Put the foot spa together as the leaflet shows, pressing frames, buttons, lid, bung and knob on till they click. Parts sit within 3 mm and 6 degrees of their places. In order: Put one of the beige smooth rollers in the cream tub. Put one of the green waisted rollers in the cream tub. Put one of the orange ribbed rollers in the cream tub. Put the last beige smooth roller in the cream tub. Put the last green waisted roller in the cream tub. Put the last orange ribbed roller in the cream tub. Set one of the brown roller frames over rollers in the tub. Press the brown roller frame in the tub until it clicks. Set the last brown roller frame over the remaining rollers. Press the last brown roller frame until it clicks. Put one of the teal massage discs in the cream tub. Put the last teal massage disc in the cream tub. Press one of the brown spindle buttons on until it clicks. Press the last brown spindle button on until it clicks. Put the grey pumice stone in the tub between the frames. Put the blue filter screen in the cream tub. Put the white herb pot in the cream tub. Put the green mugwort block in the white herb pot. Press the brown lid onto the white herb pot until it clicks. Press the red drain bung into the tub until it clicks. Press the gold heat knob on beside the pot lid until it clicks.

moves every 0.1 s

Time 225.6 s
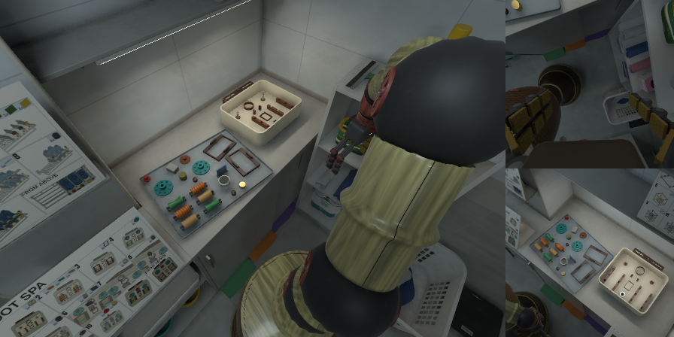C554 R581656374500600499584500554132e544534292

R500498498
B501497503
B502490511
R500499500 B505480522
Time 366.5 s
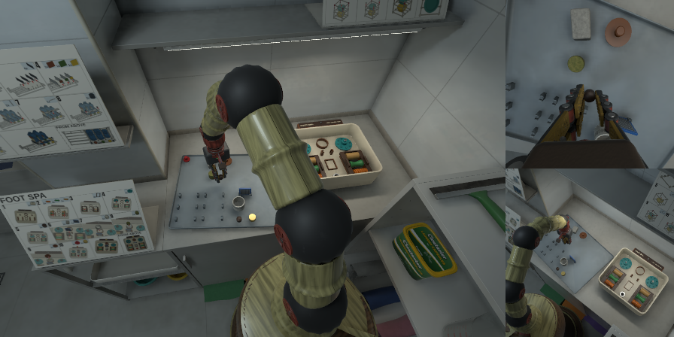C554 R469708396499600500592501540020e502563332

R542467514499502499500
R550479519499503499500
R554489520500503499500
R556493520500503499500
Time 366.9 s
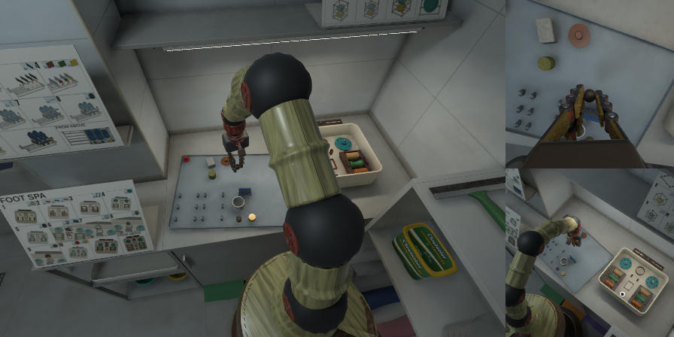C554 R489700403499600499593501536020e512558331

R556493520
R556493519500502499500
R556493519501503499500
R555493519501503499500
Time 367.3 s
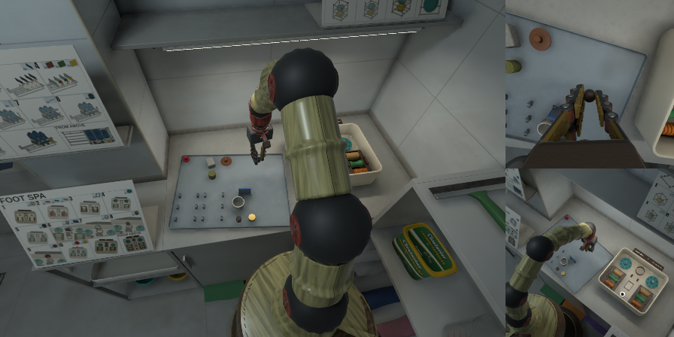C554 R511698411499600499594501533020e523557334

R554493520500503499500
R554493519500503499500
R555493519500503499500
R555493519501503499500
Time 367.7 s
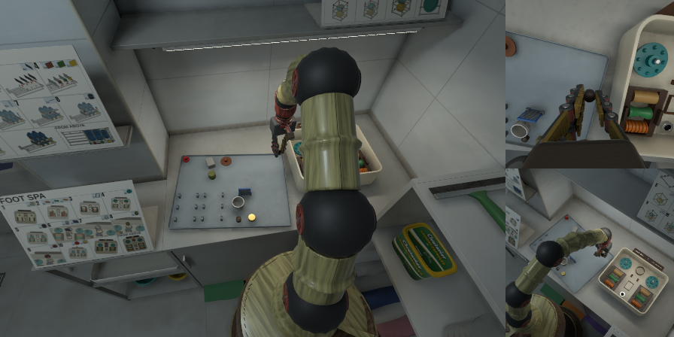C554 R531696419499600499596501529020e533559338

R554492519501503499500
R554493518
R554492518500502499500
R554493519500503499500
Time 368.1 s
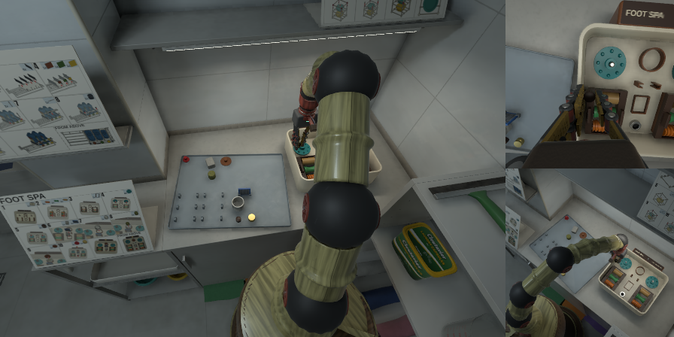C554 R556693428499600499597501526020e543562343

R553493519501503499500
R553493519501503499500
R554492518501503499500
R554492518500503499500
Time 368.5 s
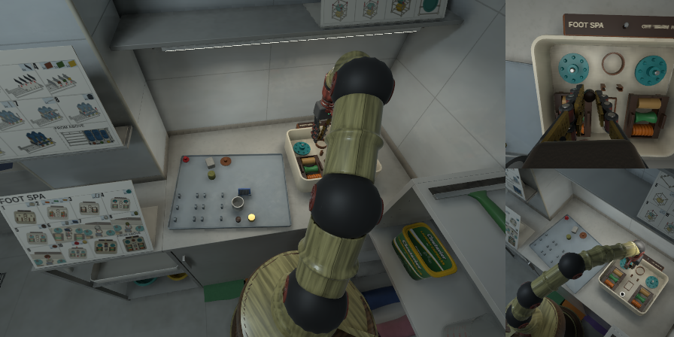C554 R578691436499600499598501521020e553568347

R554492518500503499500
R553492519501503499500
R553493519
R552498518501502500500
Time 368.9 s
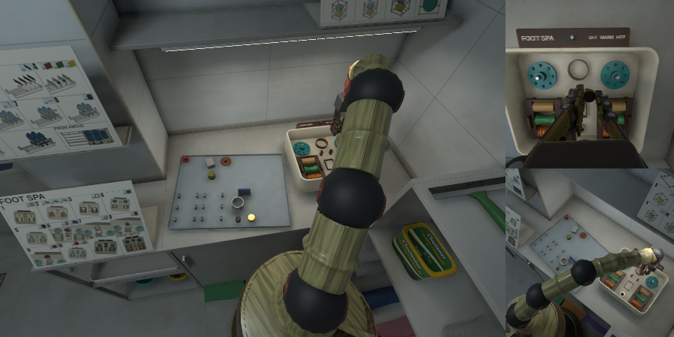C554 R599689444499600499598501518020e564577353

R550506517501503500500
R540522513
R527534508
R512535503501501498500
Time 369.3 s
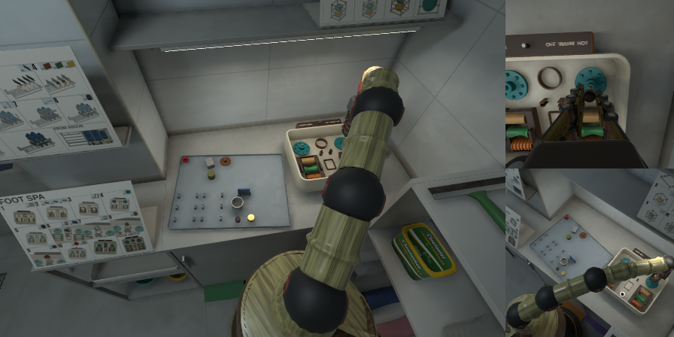C554 R614700450499600499599502516020e573592359

R503525501
R498512498
hold
hold
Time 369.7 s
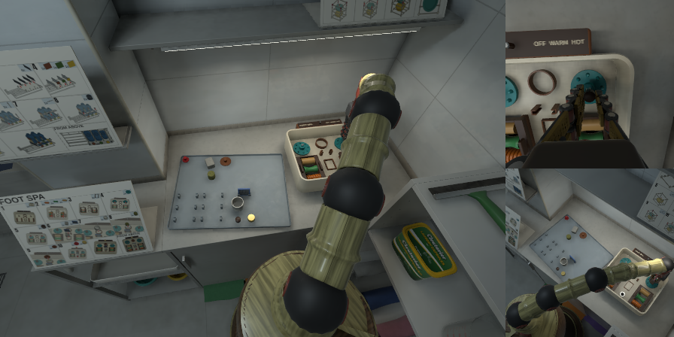C554 R614705450500600500599500515020e574595360

hold
hold
hold
hold
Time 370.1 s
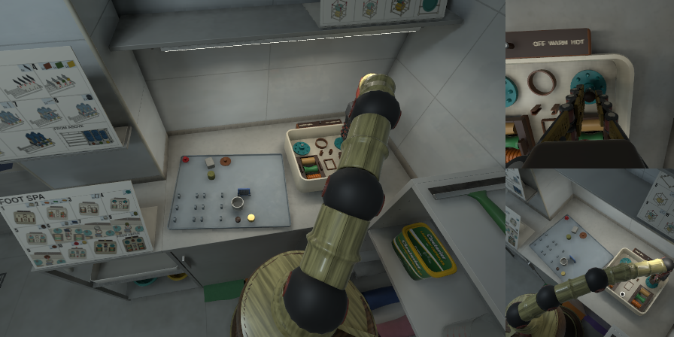C554 R614705450500600500599500515020e574595360

R498498498
hold
hold
hold
R499499498
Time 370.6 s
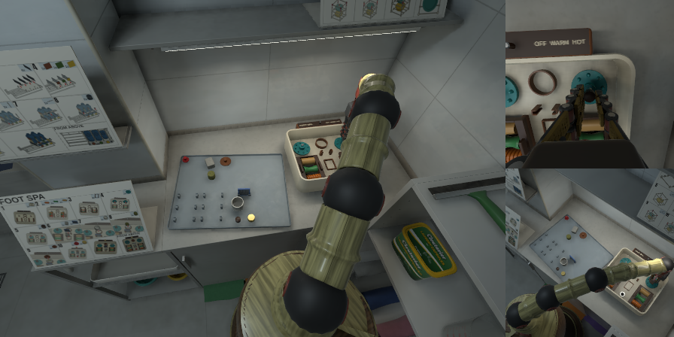C554 R614705450500600500599500515020e574595360

R499501498
R499503498
R500504498
R500504498
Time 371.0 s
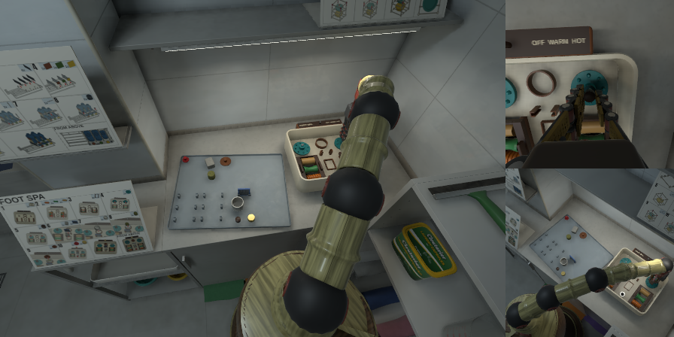C554 R614707450500600500599500515020e574596360

R500504498
R499504498
R499504498
R499504498
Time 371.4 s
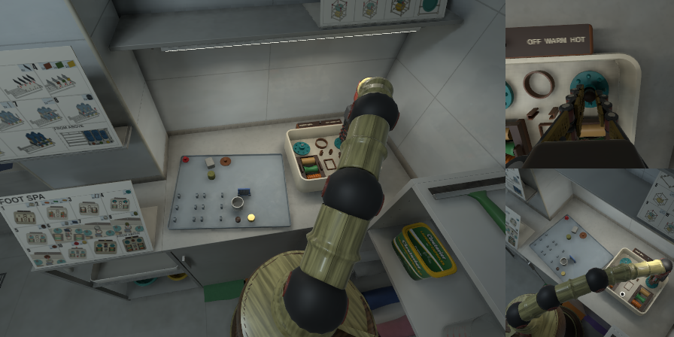C554 R614710450500600500599500515020e574597361

R500504498
R500504498
R500505498
hold
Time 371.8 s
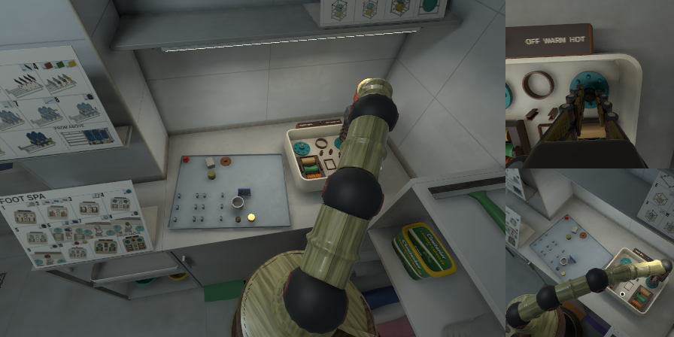C554 R614710450500600500599500515020e575598362

hold
R499502498
R499499498
R499498498
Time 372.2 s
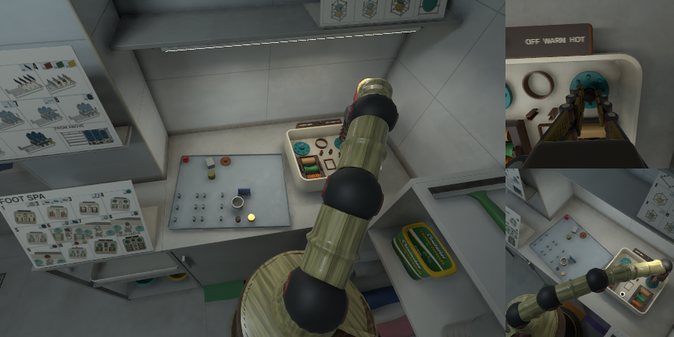C554 R614710450500600500599500515020e575598362

hold
hold
R499498498500500500510
hold
hold
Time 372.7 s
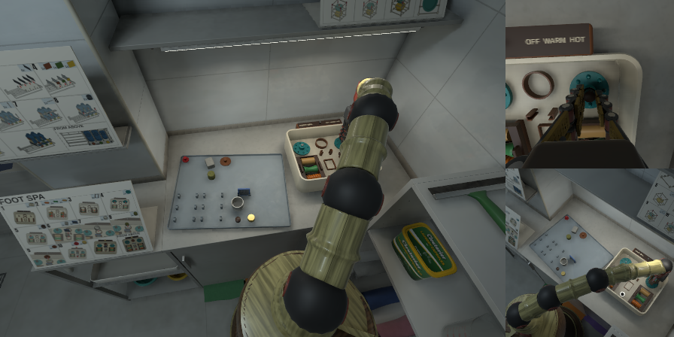C554 R614710450500600500599500515020e574598361

hold
hold
R500497498
hold
hold
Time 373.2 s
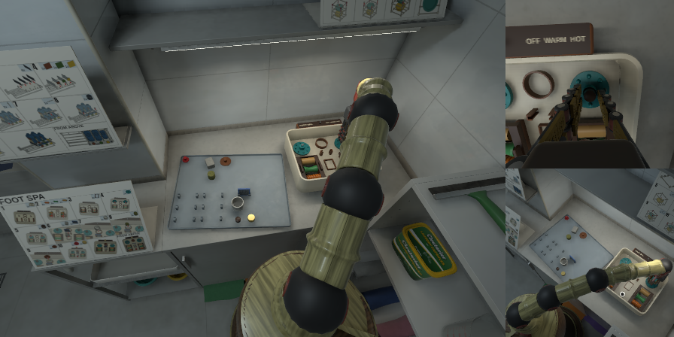C554 R614710449500600500599500515030e574598361

R500492498
R499482498
R495468496501500500506
R489457490
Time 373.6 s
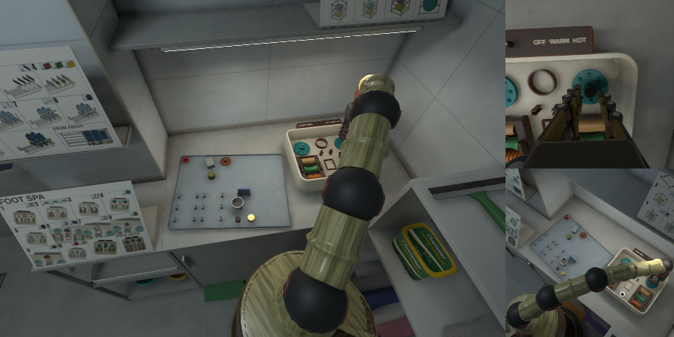C554 R613704449500600500599500515030e573593359

R478457481500500500500
R466468472
R456483466
R453494464
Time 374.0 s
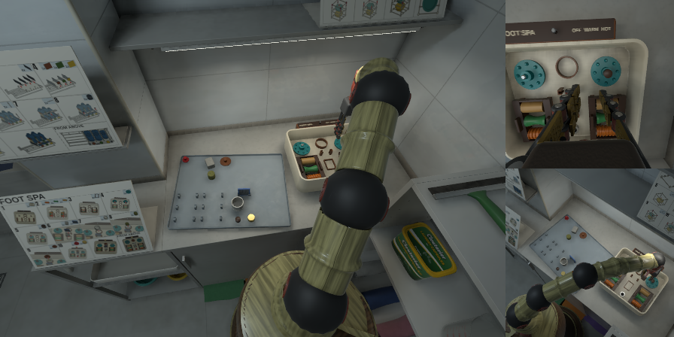C554 R601691440500600501599500515036e566575351

R453501463
R453503463
R453503462
R453501462
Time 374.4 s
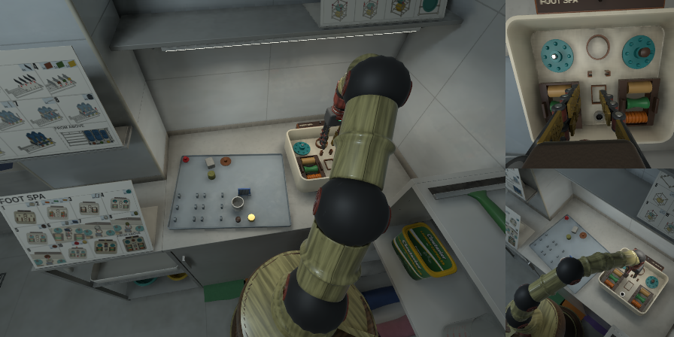C554 R584692427501600501599499515036e556563341

R453502462
R453502463
R453502463
R453502463
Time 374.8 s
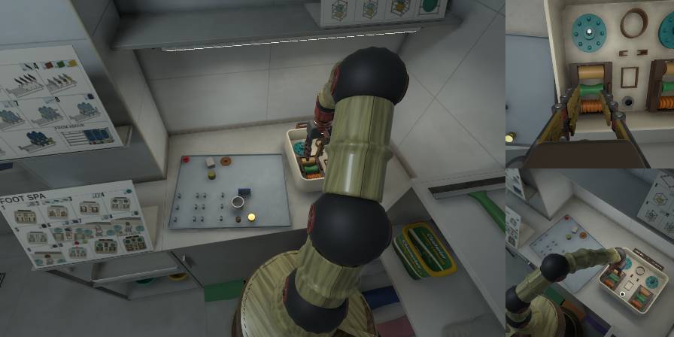C554 R563694410501600501599499515036e547555332

R453502463
R453502463
R453502462
R453502463
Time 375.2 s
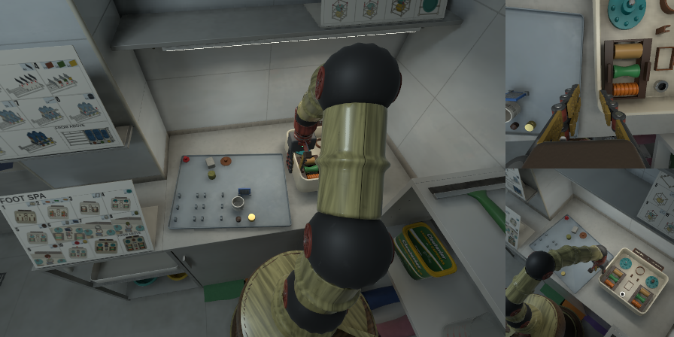C554 R544695396501600501599499515036e538550323

R453503463
R453502463
R453502463
R452502463
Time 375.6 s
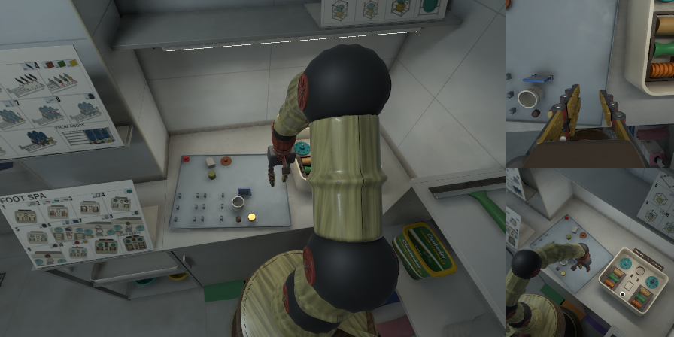C554 R525697381501600500599499515036e530546314

R452502463
R453503463499500502500
R453503463
R453503463
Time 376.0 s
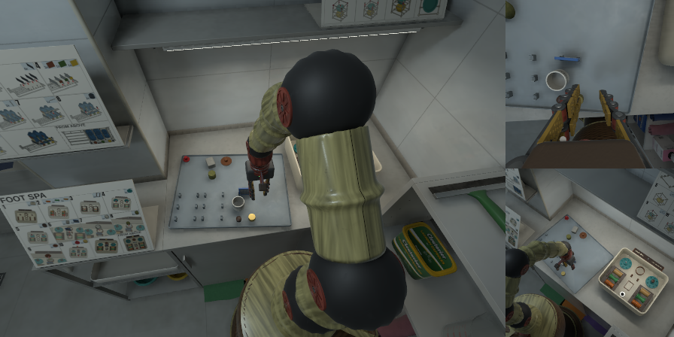C554 R508698368501600500599499515036e523544307

R455508465
R460517469
R470523476
R483524487
